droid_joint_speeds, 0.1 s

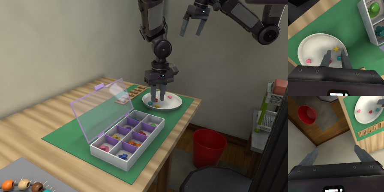R joints 0 13 -34 133 1 -114 49, 377 -73 1066, 26 -4 -96, 25 97 2, 110. L joints 53 48 -95 100 -60 -30 107, 358 212 829, 0 0 -100, 46 89 0, 30. Torso joints 871. Camera -18 819 1169, 54 -73 -42, -79 -61 3

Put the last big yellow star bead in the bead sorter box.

[0.00, 0.00, 0.00, 0.00, 0.00, 0.00, 0.00, 0.00, -0.15, -0.13, -0.05, -0.26, 0.24, -0.03, -0.18, 0.73, 0.001]
